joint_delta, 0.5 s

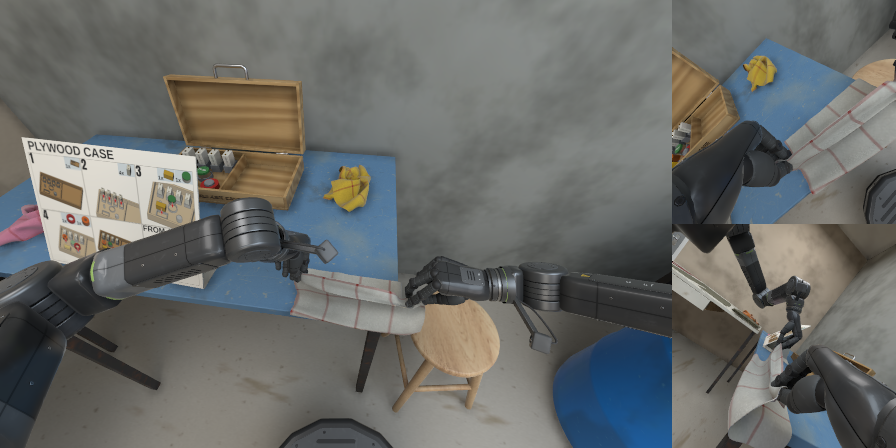R joints 87 69 -119 108 8 38 52, 375 -155 66, 10 63 -77, 13 76 64, 0, tips 16 42 124, 26 48 125, 6 48 126, -10 43 56, -22 42 51. L joints 66 36 -68 122 48 -92 60, 415 78 86, -17 4 -99, -95 27 17, 0, tips 16 -46 124, 25 -52 126, 4 -47 125, -12 -47 121, -28 -49 109. Torso joints 250. Base. Head 0 42. Camera 114 -1 559, 69 0 -73, 0 -100 0

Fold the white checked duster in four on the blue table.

R457467514434518532468500t503529486i493485493m498485492r500500500l501499501 L487454486386505513483500t503475487i494519492m501508496r500500500l500499500 B500500500 E500500
